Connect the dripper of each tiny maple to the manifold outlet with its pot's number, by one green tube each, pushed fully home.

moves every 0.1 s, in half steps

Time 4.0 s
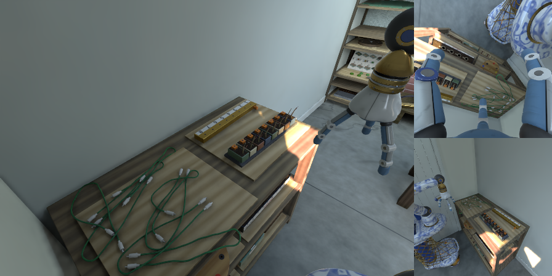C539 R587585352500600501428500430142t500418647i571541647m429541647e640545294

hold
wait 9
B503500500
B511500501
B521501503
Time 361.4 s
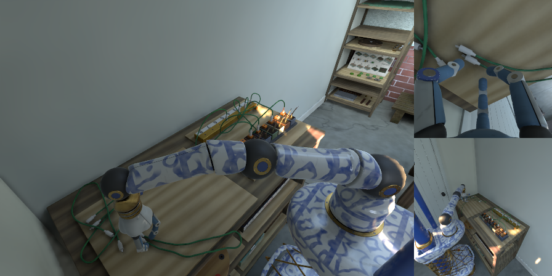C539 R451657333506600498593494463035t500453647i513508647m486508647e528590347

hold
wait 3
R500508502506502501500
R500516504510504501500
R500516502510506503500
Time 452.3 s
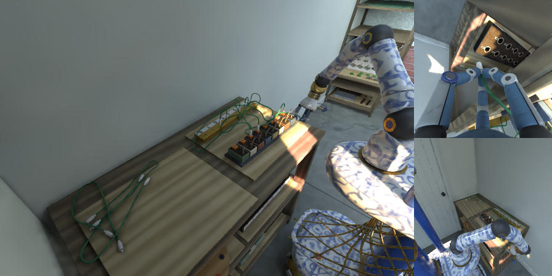C539 R624680510464591478440459431001t500487646i506503647m495502647e660560474

hold
R500498500
hold
hold
R502478502502500498500
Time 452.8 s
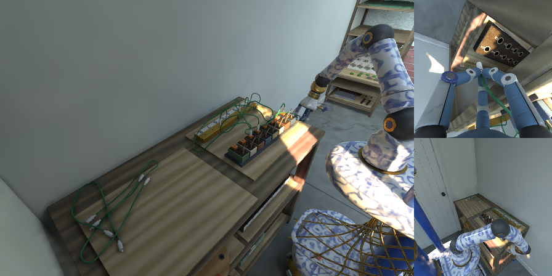C539 R624679510464591478440460431001t500487646i506503647m495502647e660559473

R502454502503500494500
R502428502505500492500e480452458
R500412502505500492500
R500404504505500490500
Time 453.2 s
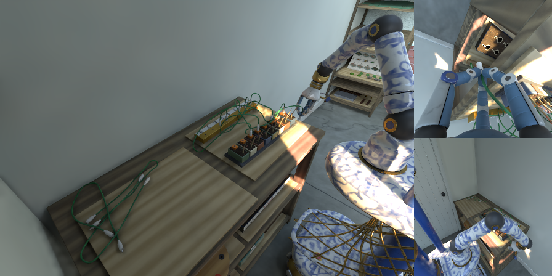C539 R625663511469593482437466430001t500487646i506503647m495502647e657550465

R498402502505502490500
R490402499503506488500
R480406498503512488500
R467412495503520488500
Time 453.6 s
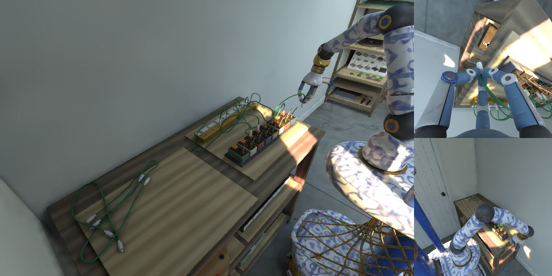C539 R623645511476596486432473432001t500487646i506503647m495502647e655541453

R457418492501528490500
R449426488499532490500
R441434487499536492500
R434442483499540492500
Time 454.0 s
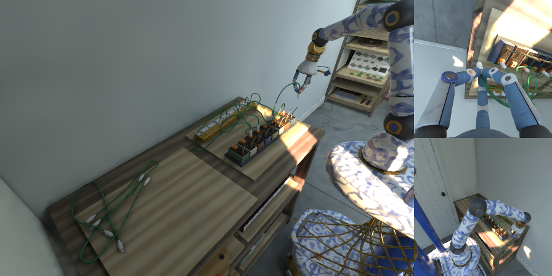C539 R611628508481598493414480452001t500487646i506503647m495502647e651536443

R432444484499542492500
R430446484501542494500
R430448484502542496500
R434448483500542496500
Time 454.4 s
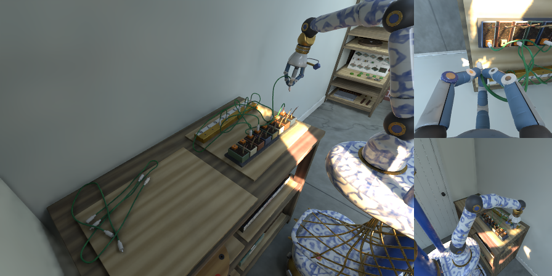C539 R596616505485599499403485481001t500487646i506503647m495502647e646534437

R441452485500538496500
R455466490500528498500
R471480492500518500500
R488490497500508500500
